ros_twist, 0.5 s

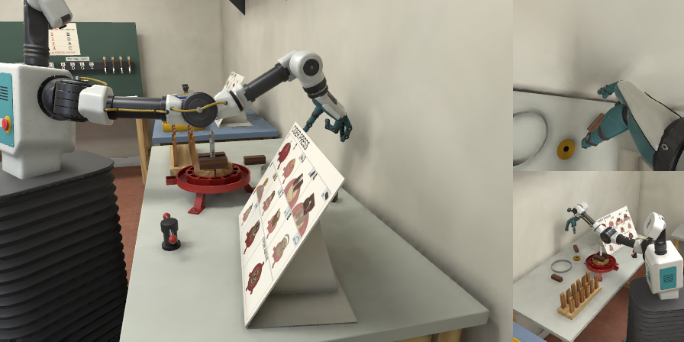R 546 -681 199, 16 33 -93, 53 -83 -20, 96, tips 15 -10 124, 24 103 125, 7 103 125, -10 40 66, -22 39 60. Base. Camera -438 -1177 454, 75 58 -33, 61 -79 0

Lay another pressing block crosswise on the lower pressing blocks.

twist: {linear: {x: -0.046, y: -0.049, z: -0.126}, angular: {x: -0.13, y: -0.17, z: -0.41}}
gripper: {position: 0.096}
thumb: {thumb_x: 0.000, thumb_y: 0.000, thumb_z: 0.000}
index: {index_x: 0.000, index_y: 0.000, index_z: 0.000}
middle: {middle_x: 0.000, middle_y: 0.000, middle_z: 0.000}
ring: {ring_x: 0.000, ring_y: 0.000, ring_z: 0.000}
little: {little_x: 0.000, little_y: 0.000, little_z: 0.000}
cmd_vel: {linear: {x: 0.000, y: 0.000}, angular: {z: 0.000}}
